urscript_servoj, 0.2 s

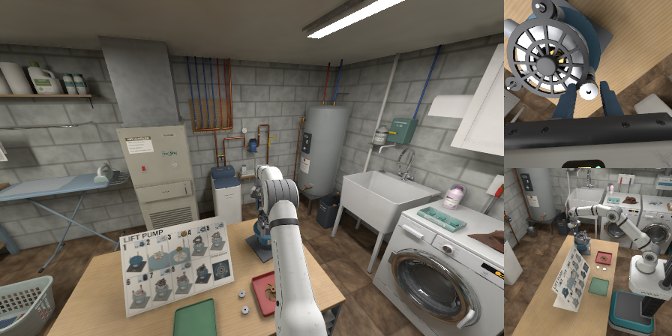R joints 15 49 60 0 71 -156, 726 -172 209, 0 0 -100, 63 78 0, 34. Torso joints 592. Base. Camera 11 121 780, 87 -29 -39, -32 -95 0
servoj([0.2531, 0.8533, 1.0478, 0.0013, 1.2413, -2.7176])
rq_move(176)
set_torso([0.592])
set_base([0.000, 0.000, 0.0000])

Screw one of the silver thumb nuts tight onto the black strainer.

servoj([0.2537, 0.8511, 1.0524, 0.0020, 1.2394, -2.9272])
rq_move(255)
set_base([0.000, 0.000, -0.0006])
